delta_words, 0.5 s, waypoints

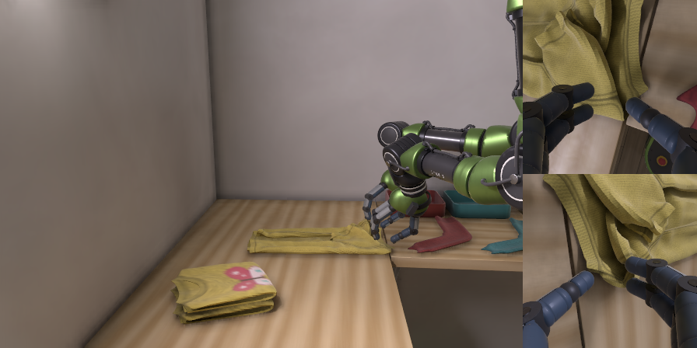R 304 419 1224, -52 84 -16, -86 -50 14, 30, tips 0 -24 146, 12 23 147, -12 23 147. L 297 419 1099, -35 86 37, 93 38 1, 30, tips 0 24 145, 12 -23 147, -12 -23 147. Base. Camera 467, -1 23 97, 100 3 0

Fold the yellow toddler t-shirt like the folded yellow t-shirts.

R down 1 away 1 tipaway 0 open 1t500500500i500501500m500500500 L left 1 down 2 open 1t500500500i500500500m500500500 B500500500
